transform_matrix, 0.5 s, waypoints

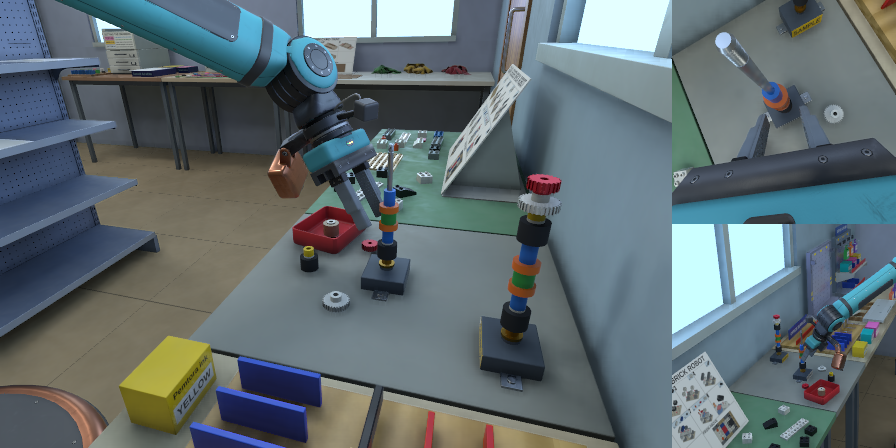R 619 414 107, 50 -15 -85, -28 -96 0, 43. Camera 725 -127 351, -26 87 -43, 96 28 -2
matrix: 0.821 -0.279 0.498 0.619 -0.237 -0.960 -0.146 0.414 0.519 0.001 -0.855 0.107; gripper: 0.043

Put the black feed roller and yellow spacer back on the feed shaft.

matrix: 0.821 -0.278 0.498 0.518 -0.237 -0.961 -0.144 0.408 0.519 0.000 -0.855 0.063
